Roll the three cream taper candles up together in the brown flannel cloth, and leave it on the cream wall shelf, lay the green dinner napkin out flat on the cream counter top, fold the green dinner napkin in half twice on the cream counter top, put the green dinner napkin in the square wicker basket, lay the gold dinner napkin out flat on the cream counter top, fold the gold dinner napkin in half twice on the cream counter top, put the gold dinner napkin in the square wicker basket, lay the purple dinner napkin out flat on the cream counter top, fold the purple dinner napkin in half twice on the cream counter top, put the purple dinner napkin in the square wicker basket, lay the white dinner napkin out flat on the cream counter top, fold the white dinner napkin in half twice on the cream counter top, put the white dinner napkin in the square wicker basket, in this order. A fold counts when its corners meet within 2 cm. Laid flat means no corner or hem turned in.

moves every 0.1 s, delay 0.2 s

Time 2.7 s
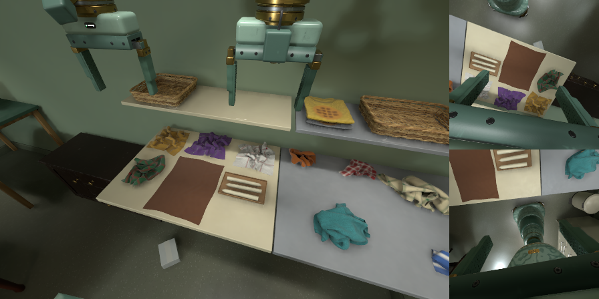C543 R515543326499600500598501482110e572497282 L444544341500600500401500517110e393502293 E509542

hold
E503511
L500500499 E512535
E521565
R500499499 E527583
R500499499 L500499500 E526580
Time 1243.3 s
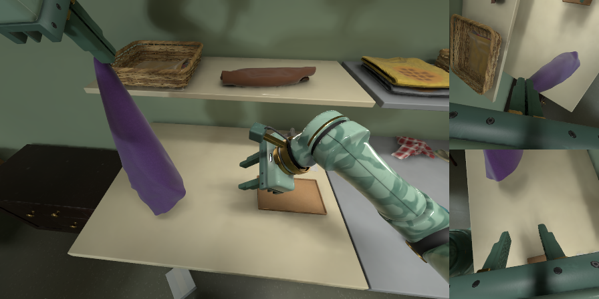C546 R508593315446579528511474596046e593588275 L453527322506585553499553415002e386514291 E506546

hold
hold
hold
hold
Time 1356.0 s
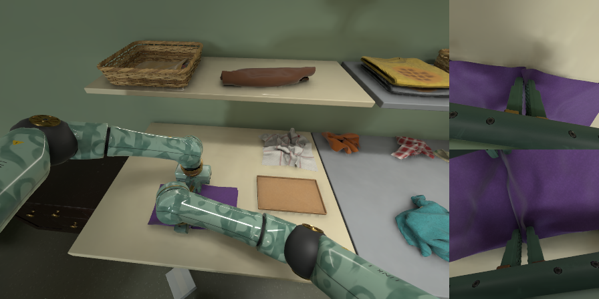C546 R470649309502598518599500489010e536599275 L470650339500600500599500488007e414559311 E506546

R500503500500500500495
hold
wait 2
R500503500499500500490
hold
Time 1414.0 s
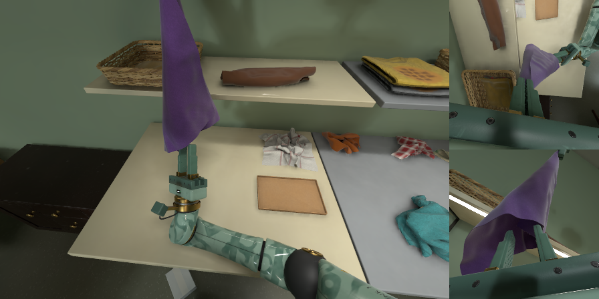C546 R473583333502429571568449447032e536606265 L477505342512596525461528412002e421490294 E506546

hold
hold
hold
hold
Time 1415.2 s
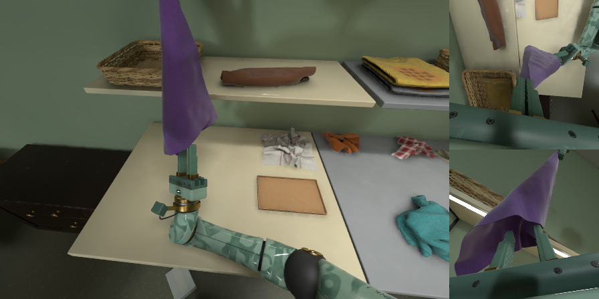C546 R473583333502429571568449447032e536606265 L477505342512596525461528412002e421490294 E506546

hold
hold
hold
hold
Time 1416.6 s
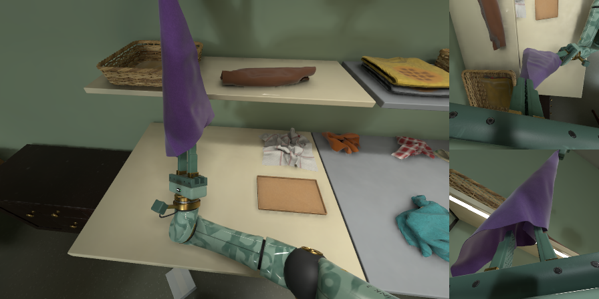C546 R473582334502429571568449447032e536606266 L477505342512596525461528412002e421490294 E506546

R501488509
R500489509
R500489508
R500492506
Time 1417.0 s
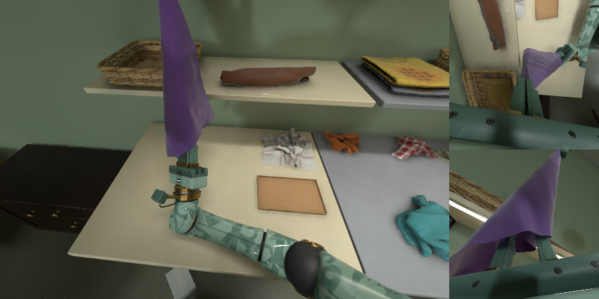C546 R474577338502429571568449447032e536604268 L477505342512596525461528412002e421490294 E506546

R501495504
R501497502
hold
hold
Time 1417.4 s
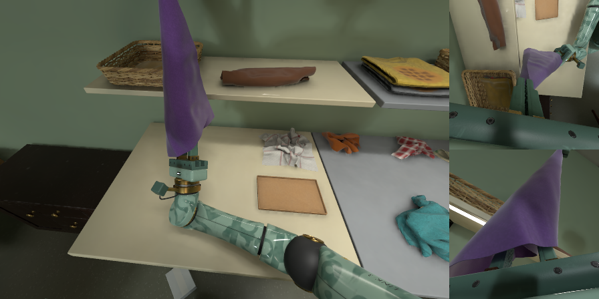C546 R474574341502429571568449447032e537603270 L477505342512596525461528412002e421490294 E506546

hold
R500500499500500500490
hold
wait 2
R500499500500500500489
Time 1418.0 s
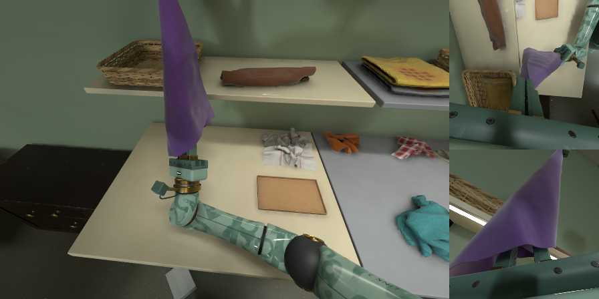C546 R474574341502429571568449447022e537603271 L477505342512596525461528412002e421490294 E506546

hold
hold
hold
R500500499500500500494
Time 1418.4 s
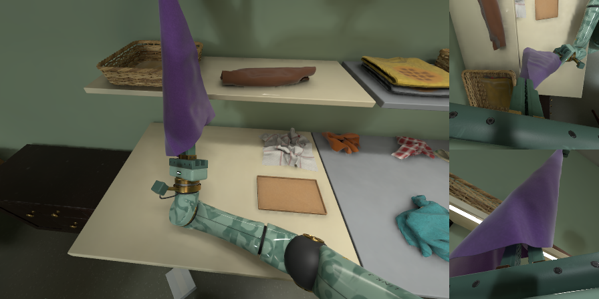C546 R474574341502429571568449447011e537602271 L477505342512596525461528412002e421490294 E506546

R500500499500500500494
hold
hold
hold
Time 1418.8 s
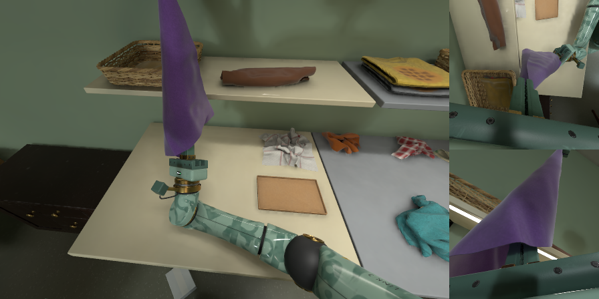C546 R474574341502429571568449447002e537602271 L477505342512596525461528412002e421490294 E506546

hold
hold
hold
hold
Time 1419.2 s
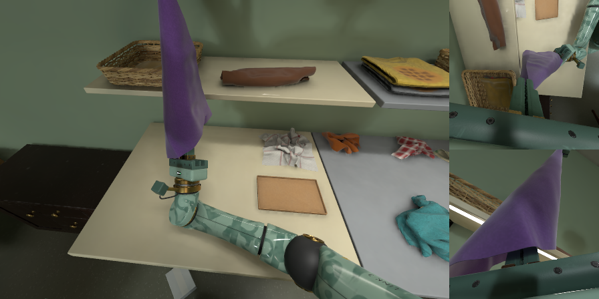C546 R474574341502429571568449447002e537603271 L477505342512596525461528412002e421490294 E506546

hold
hold
hold
hold
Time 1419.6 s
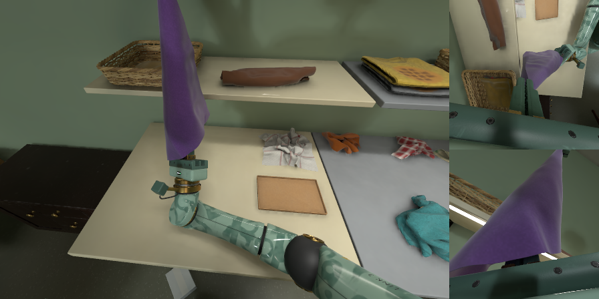C546 R474574341502429571568449447002e537603271 L477505342512596525461528412002e421490294 E506546

hold
hold
hold
hold
hold
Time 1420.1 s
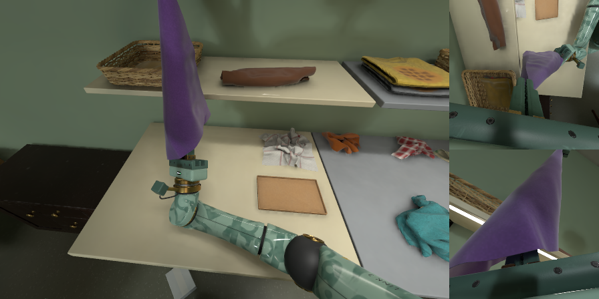C546 R474574341502429571568449447002e537603271 L477505342512596525461528412002e421490294 E506546

hold
hold
hold
hold
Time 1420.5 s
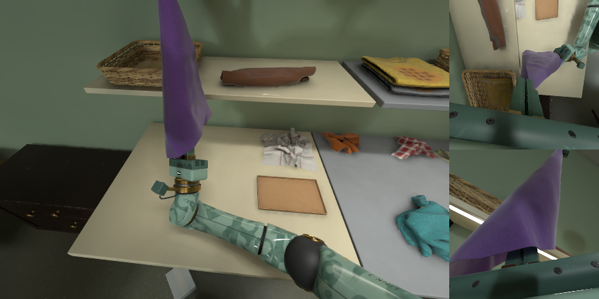C546 R474574341502429571568449447002e537603271 L477505342512596525461528412002e421490294 E506546

hold
hold
hold
hold
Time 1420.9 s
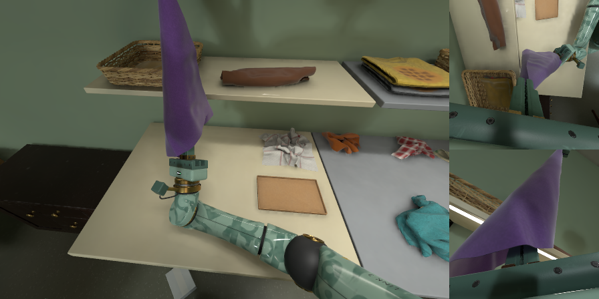C546 R474574341502429571568449447002e537603271 L477505342512596525461528412002e421490294 E506546

hold
hold
hold
hold
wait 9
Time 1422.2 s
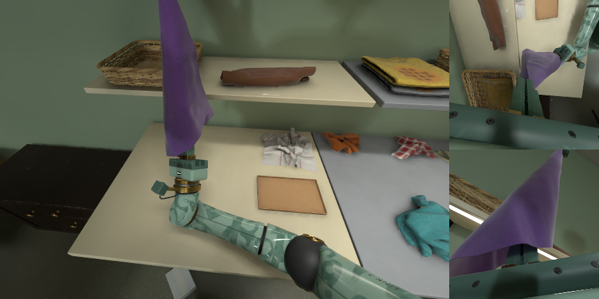C546 R474574341502429571568449447002e537603271 L477505342512596525461528412002e421490294 E506546

hold
hold
hold
hold
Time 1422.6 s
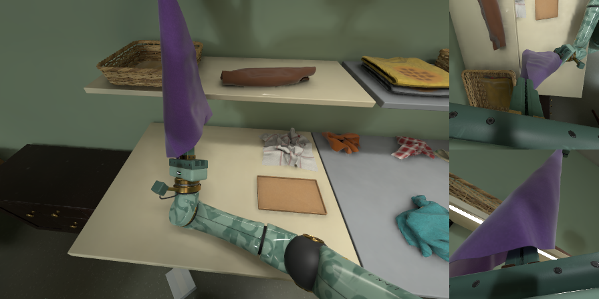C546 R474574341502429571568449447002e537603271 L477505342512596525461528412002e421490294 E506546

hold
hold
hold
hold
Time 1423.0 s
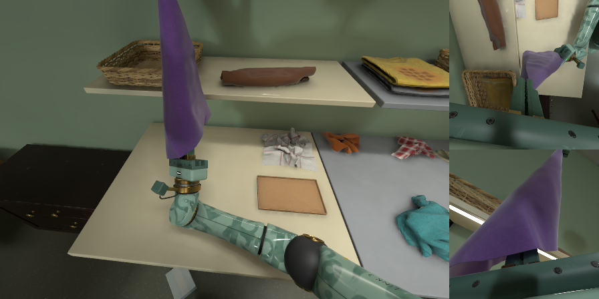C546 R474574341502429571568449447002e537603271 L477505342512596525461528412002e421490294 E506546

hold
hold
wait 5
R500499500499499501500 L500499499500504501500
R500500499498497502500 L500499499501508502500e500508507
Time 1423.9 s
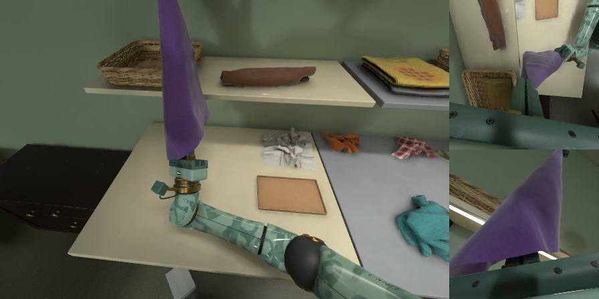C546 R474574341502429571568449447002e537603271 L477505342512596525461528412002e421490294 E506546

R501500499497496502500 L499500498501511502500
R501501499497495502500 L498502499501512503500
R502501499497495503500 L498502498502513503500
R502501499497495503500 L499503498502514503500e494501499
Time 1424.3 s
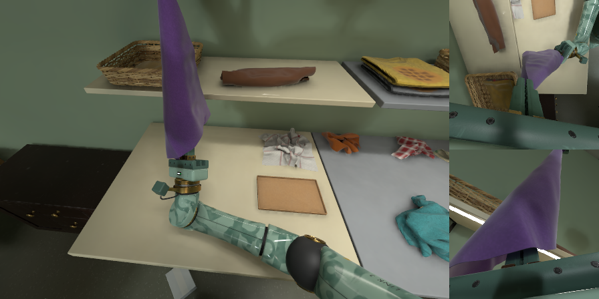C546 R474574341501431573571449451002e538603270 L477505342513596525452528417002e420492296 E506546

R503500499496495503500 L498504498502515504500
R503501498496494503500 L497504498502516504500e493500497
R503501498496494503500 L496504498502517504500e492500497
R503501498496493504500 L496505497502517504500e491501498
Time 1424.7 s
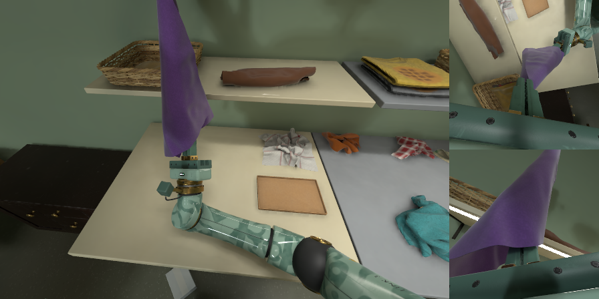C546 R475575341498435576576450459002e541604270 L476507342513596525434527430002e418493296 E506546

R503501497496493504500 L496506497502518504500
R504502497495493504500 L496506497503518504500
R505502498495493504500 L496506497503518504500
R505501497495493504500 L495507497502519504500
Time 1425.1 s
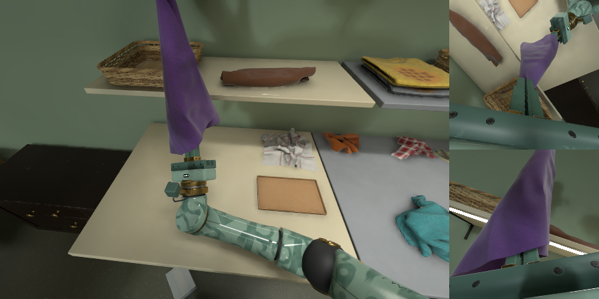C546 R476575340494440580583452470002e546606269 L474509341514596525417525450002e415494296 E506546

R504501497495493504500 L495507497502519504500
R504501497496493504500 L495507497502518504500
R505501497496493504500 L495507497502518504500
R505501497495493504500 L495508497502518504500
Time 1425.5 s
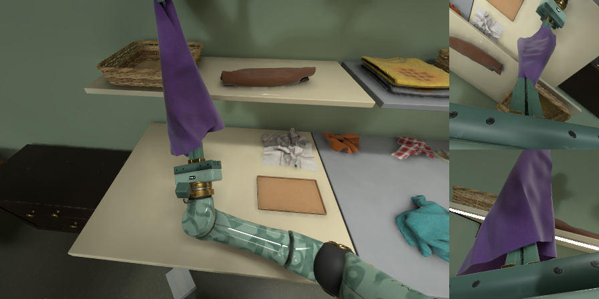C546 R478576339489446583588455483002e551607268 L472512340515596525405521477002e411499298 E506546

R505501496495493504500 L495508496502517504500
R505501496495492503500e516499502 L495507496503516504500
R505501496494492502500 L495507496503516503500e491509501
R505500497492493502500 L495507497503516501500e489509500
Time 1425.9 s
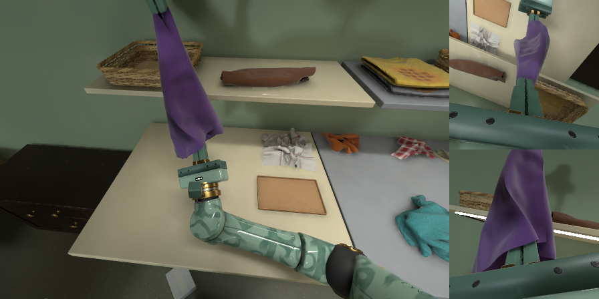C546 R480577338483451585592460496002e557608267 L470516339516596524401516504002e408503299 E506546

R506500496490493501500 L494508496503515501500e488514502
R508500495489492500500 L493509495503515500500e488517503
R509499494489491500500 L493510495504515500500
R509499494489491500500 L492511496504515501500
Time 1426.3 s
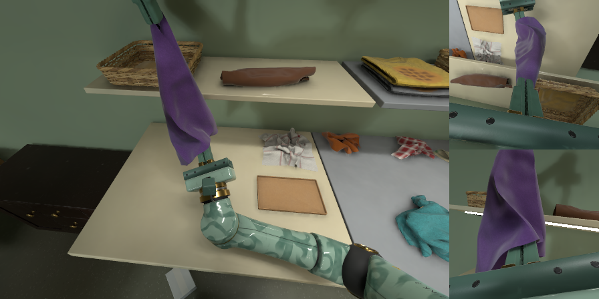C546 R482577336474461588593464511002e565607267 L468519337519595524405512527002e403508300 E506546

R510498494488492500500 L492511495503515501500e485513497
R511497493488491500500 L491511494503515500500e483513495
R511497492488491500500 L491511493504515500500e486517498
R511497492488491500500 L491512493504515501500e488519499
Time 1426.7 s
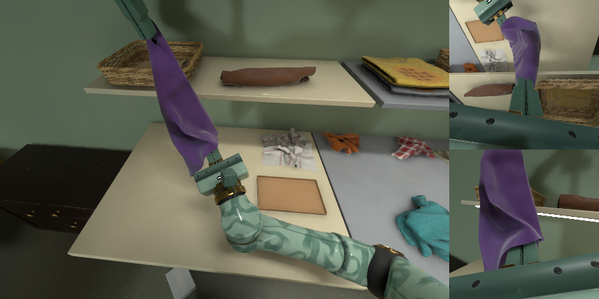C546 R486577333463477590590468529002e574605266 L464524335525594525413510549002e397515300 E506546

R510496491488491500500 L491513494503515501500
R510497491488491500500 L490513494503515500500
R509496491488491500500 L490512493503515500500
R508496491488491500500e523478507 L490511493503514501500
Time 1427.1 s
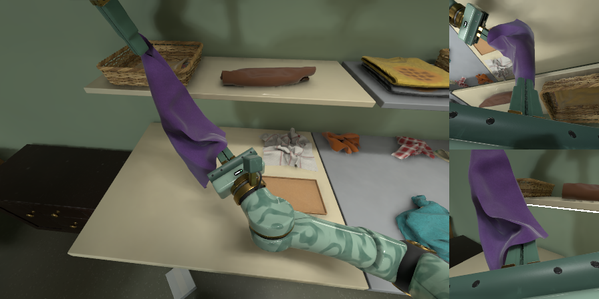C546 R491576330451493587585475546002e585600267 L460529333530592524427506568002e391523299 E506546

R507496491488491500500e522476508 L491511493503513501500
R506496491489491500500e521475508 L492511493503513500500
R505496491490492498500 L492511493503512500500
R504496491492492495500 L491510493502511500500
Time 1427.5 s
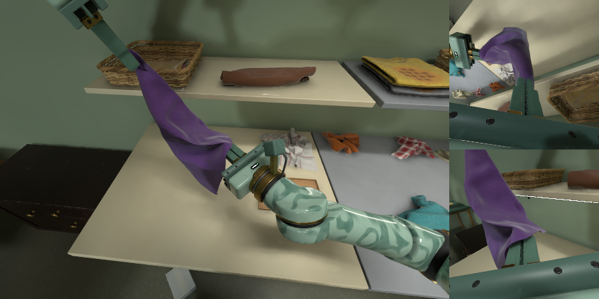C546 R494574326440507579578485561002e595592270 L456534330534591522443502582002e386530298 E506546

R504496491494492492500 L491510492502510499500
R504495491495492490500 L491511491502509499500
R503494491496492489500 L491511491502508499500
R503494490496492489500 L491511491502508499500
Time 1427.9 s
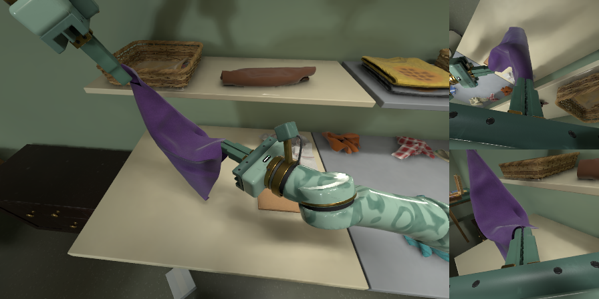C546 R496572322432521570569489571002e602580273 L452539327539590519458499591002e382537295 E506546

R504493490496492489500 L490512491502509499500
R504493489495491489500 L490512490502509498500
R504493489495491490500 L490512489502509498500
R503492490495492490500 L490512489502508499500
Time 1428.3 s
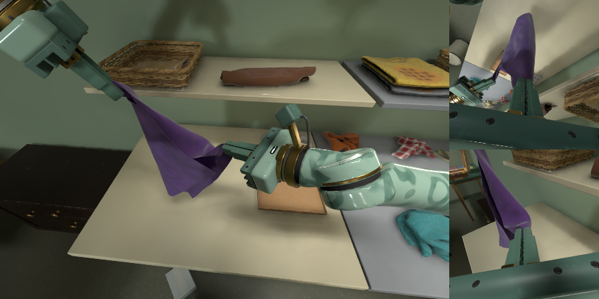C546 R498569318429536560559483579002e607565277 L448544323543589517469496595002e377543290 E506546

R503492490496492489500 L490511490502508499500e491514486
R504492490496492489500 L490511490502508499500
R504493490495492489500 L491511490502508499500
R504493490495492490500 L491511490502508499500
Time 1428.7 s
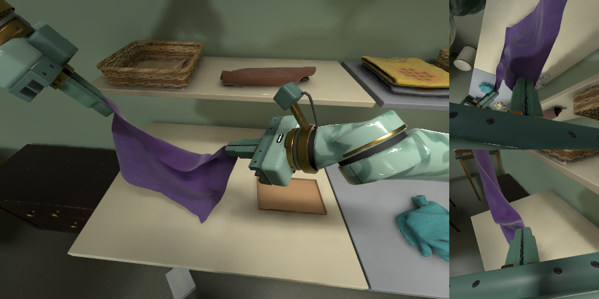C546 R499566313429550548546481587002e609551280 L444550319547587514481494598002e372550284 E506546

R503492490496492490500 L491510491502508499500
R503493491496493490500 L492509491501507499500
R503494491496493491500 L493508491501507499500
R503494492496494492500 L494508492502507500500
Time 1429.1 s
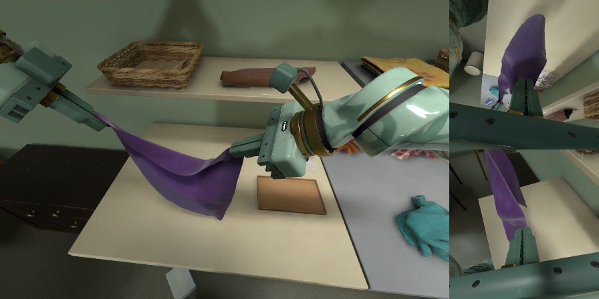C546 R501563309432564537532481593002e609539280 L440554315550586512493491599002e368554277 E506546

R503494493497494492500 L494507494502506500500
R502495494497494492500 L495506495501505499500
R502497495497495493500 L496504495501506499500
R502498496497495494500 L497503496501505500500
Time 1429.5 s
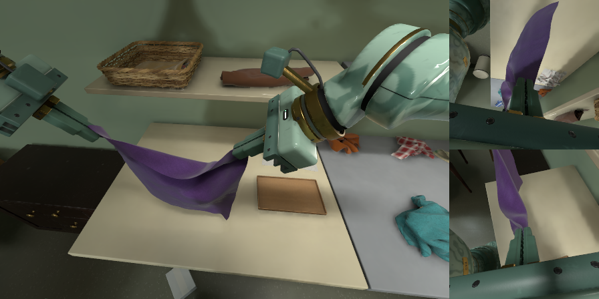C546 R502561306438574527521483596002e607532282 L437558312552585509503488599002e365556271 E506546

R502499498498496495500 L498502497501504500500
R501499498499497496500 L499501498501503500500
L500500499
hold
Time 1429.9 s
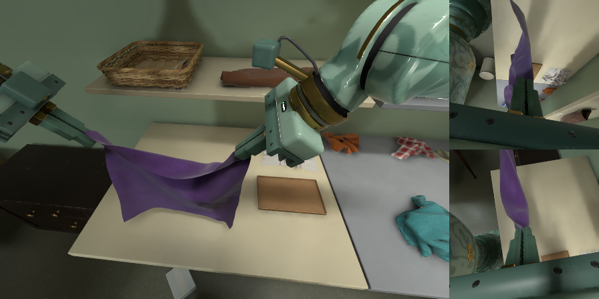C546 R503560304443580519513486598002e604528283 L436559310553584506510487599002e364557268 E506546

hold
hold
hold
hold
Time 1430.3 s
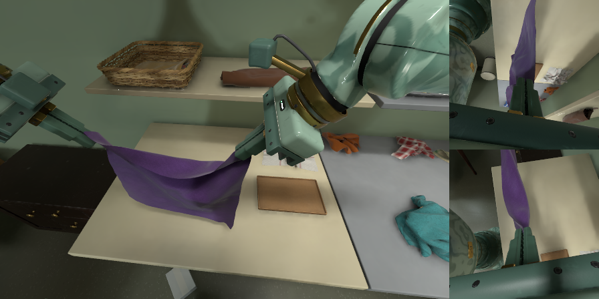C546 R503560304444581518511486598002e603527283 L436560310553584506511486598002e364557268 E506546

hold
hold
hold
hold
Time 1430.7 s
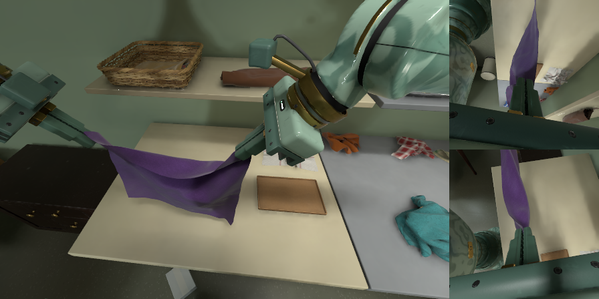C546 R503560304444581518511486598002e603527283 L436560310553584506511486598002e364557268 E506546

hold
hold
hold
hold
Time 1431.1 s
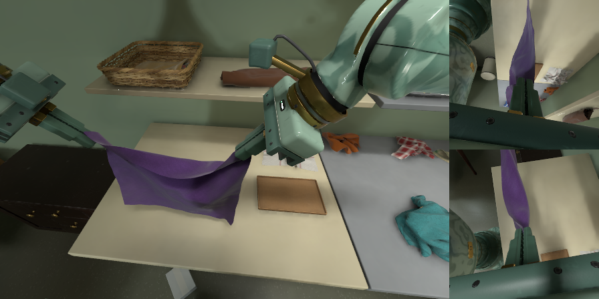C546 R503560304444581518511486598002e603527283 L436560310553584506511486598002e364557268 E506546

hold
hold
hold
hold
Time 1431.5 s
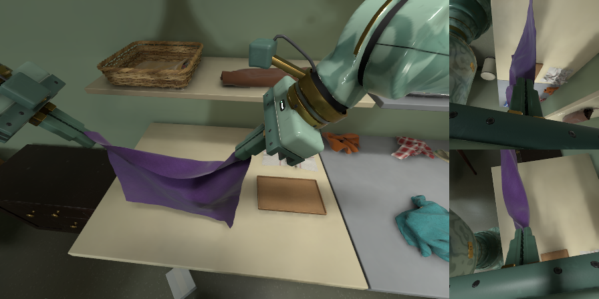C546 R503560304444581518511486598002e603527283 L436560310553584506511486598002e364557268 E506546

hold
hold
hold
hold
hold
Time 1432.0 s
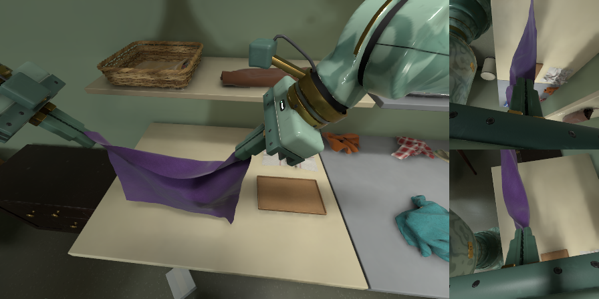C546 R503560304444581518511486598002e603527283 L436560310553584506511486598002e364557268 E506546

hold
hold
hold
R500500498499500500500 L499500498500500501500
R500500495499500501500 L499501495500500504500
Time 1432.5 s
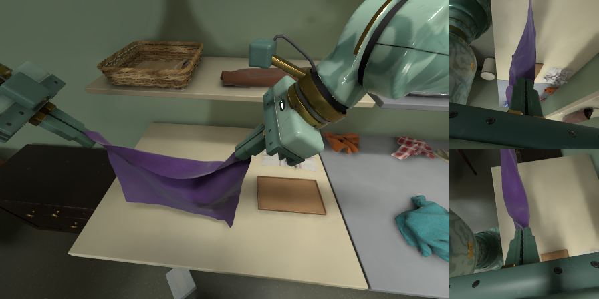C546 R503560304444581518511486598002e603527283 L436560310553584506511486598002e364557268 E506546

R501501492499500501500 L499501492500500506500
R502501489499500501500 L499501489499499507500
R501501486498500502500 L498502486499499507500
R501502484 L497503485499499508500
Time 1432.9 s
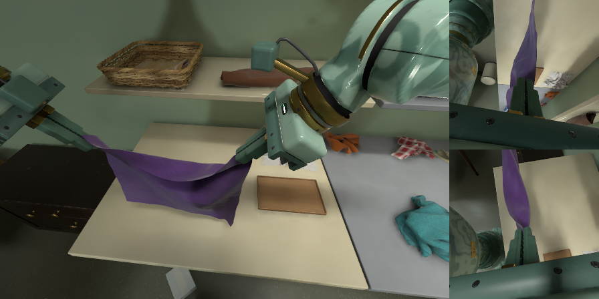C546 R503560302444581517511487599002e604528283 L435560308548588506512487599002e364555268 E506546

R501503484498500501500 L497504485499500508500
R501503485498499501500 L498503485499500508500
R501503486498499502500 L498503486499499508500
R501503487 L498504488499499508500
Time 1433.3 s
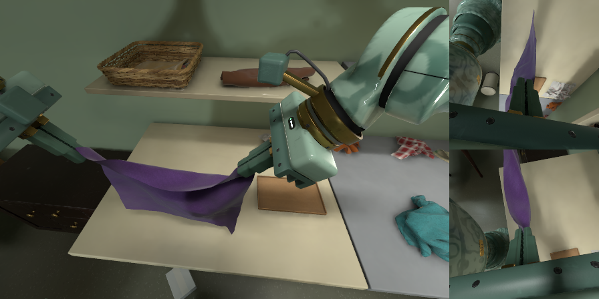C546 R503561295442580515512490599002e606528281 L434562302537593505512490599002e363551267 E506546

R501504491499500501500 L498504491499500507500
R501504494498500501500 L499504494499500506500
R500506497 L500506498500500504500e500498502
R500508500 L500507500500500503500e500497500
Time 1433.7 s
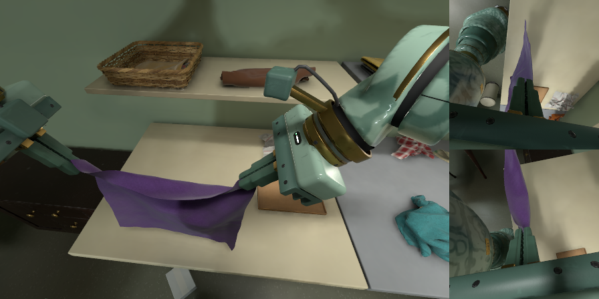C546 R504563291440579513511492599002e608529280 L433563297527596504511492599002e363548268 E506546

R500510502501500500500 L500509502501500502500e499502499
R501511503 L501511503
R501512504501500500500 L501513504501500501500
R501512506 L500513506
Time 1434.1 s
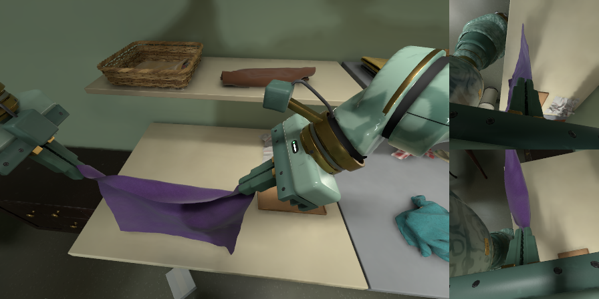C546 R504567291440579513511492599002e608532280 L433567298523597505512492599002e363547268 E506546

R501513508501500500500 L500513508502500501500
R501514510502500499500 L501513511
R501514514503500499500 L502513514502500500500
R501514517503500499500 L502514517503500500500
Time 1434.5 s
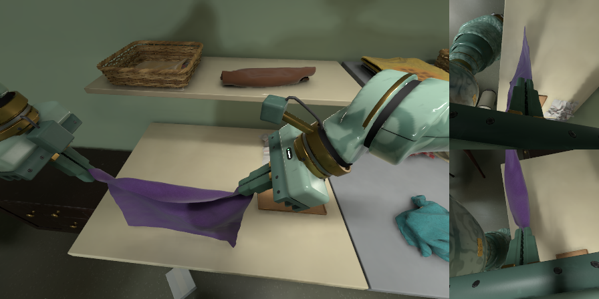C546 R504572294440579514511491599002e609536280 L434573301521597507512490599002e363550268 E506546

R502514520502500498500 L502514520503499500500
R502515521502501498500 L502515521503500499500
R502516522503501499500 L502516522503500499500
R502516521503500499500 L502516521503500500500
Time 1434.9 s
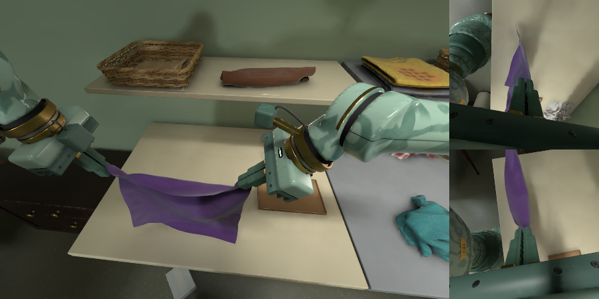C546 R505579302442580517511487599002e608541281 L434579309522597510511487599002e365555271 E506546

R503517521503500498500 L503517521503500500500e510521508
R503518521503501498500 L503518521504500500500
R502520521503501498500 L502519522504499500500
R502520522504500498500 L502520523504499500500
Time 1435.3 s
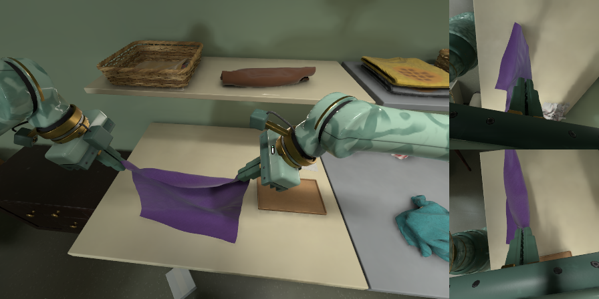C546 R506586312444580520511483598002e607546282 L436587318523596513512484598002e368563274 E506546

R502521523504500498500 L502521523504500500500
R502521523504501498500 L502521523504500499500
R502522522504501498500 L502522523504500499500e515527501
R502522522503501498500 L503522523504500500500
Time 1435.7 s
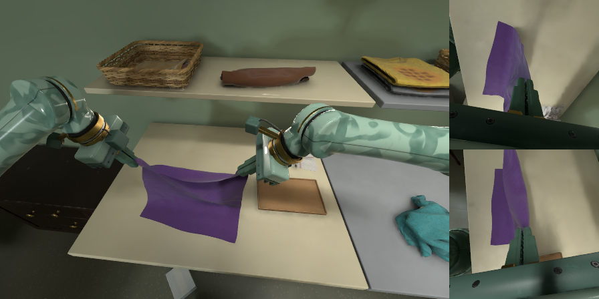C546 R507596322446581524511478597002e605552283 L437596328523596518511479597002e373572275 E506546

R502523523503501498500 L503523524505500500500
R503524523504501498500 L503524524504500500500
R503526523504501498500 L502526523504499500500
R502526523503501498500 L502526523504499500500
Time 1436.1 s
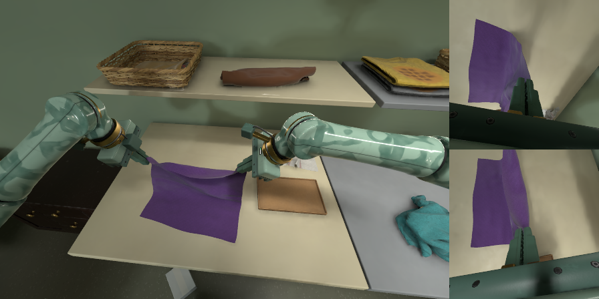C546 R508606332449581528511473596002e601557285 L438606338524594523511474596002e380583276 E506546

R502526523503501498500 L502526524504500500500e522523500
R502526523503500498500 L503526523504500500500
R502525521503500499500 L503524522504500500500
R502523520503501499500 L502523521504500500500
